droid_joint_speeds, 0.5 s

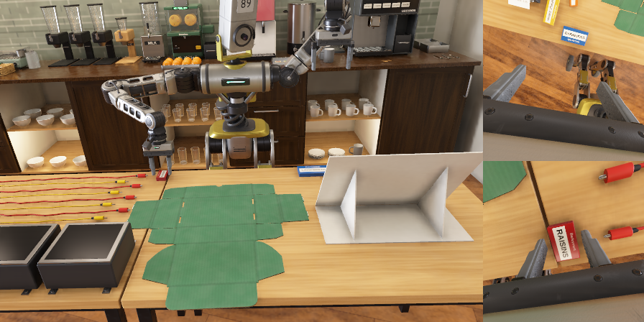R joints 75 79 -93 129 -110 73 -126, 342 -303 28, 14 0 -99, -2 -100 0, 54. L joints 6 137 19 96 141 -103 19, 314 344 410, 0 0 -100, 0 -100 0, 110. Torso joints 362. Base. Camera 1588 48 702, -89 -2 -46, 0 100 -4

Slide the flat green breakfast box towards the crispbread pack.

[0.11, 0.04, 0.12, 0.05, 0.17, 0.15, -0.03, 0.51, 0.00, 0.00, 0.00, 0.00, 0.00, 0.00, 0.00, 0.00, 0.000, 0.000, 0.000, 0.000]
